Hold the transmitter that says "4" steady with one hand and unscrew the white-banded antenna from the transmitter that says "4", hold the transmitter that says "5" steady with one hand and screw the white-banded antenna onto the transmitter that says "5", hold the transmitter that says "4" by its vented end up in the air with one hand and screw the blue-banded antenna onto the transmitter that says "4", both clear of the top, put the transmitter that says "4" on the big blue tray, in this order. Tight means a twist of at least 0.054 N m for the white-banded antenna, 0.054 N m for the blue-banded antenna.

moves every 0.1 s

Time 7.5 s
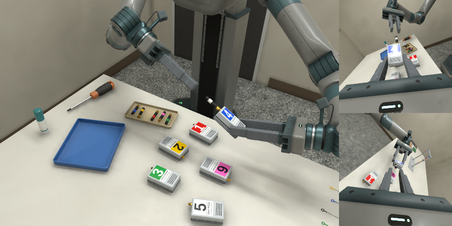C540 R517621421571545447478443421024e452635528 L542637398410519539543531585049e625629454

R506502498511507492494e504497496
R510505495517511488500e505495495
R512506492520513486500e502492494
R514507491521513484500e507494493
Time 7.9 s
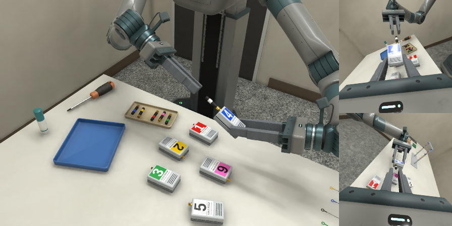C540 R519623420571546447465457417018e453634527 L542637398410519539544531585049e625629454

R515508490521513484500e508493492
R517509489518511486500e508492491
R517509489515510489500e510493491
R516509490512508492500
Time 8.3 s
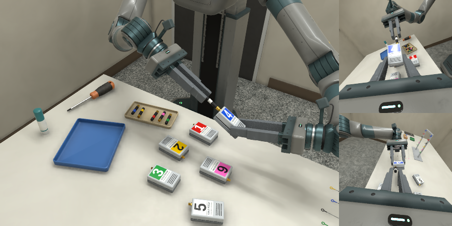C540 R525627415572546447445489417018e456632525 L542637398410519539544531585049e625629454

R514507492509506493500
R509504495506504496500
R504501499503502498482
R500499501
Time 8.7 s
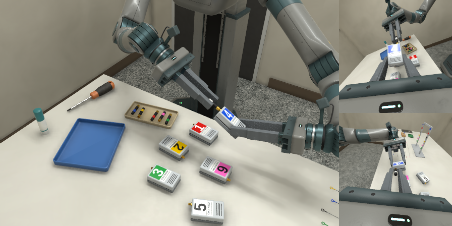C540 R529629412571546447440500420018e459631523 L542637398410519539544531585049e625629454

hold
hold
R500499502498499501500
R500499502491495506500e495496499
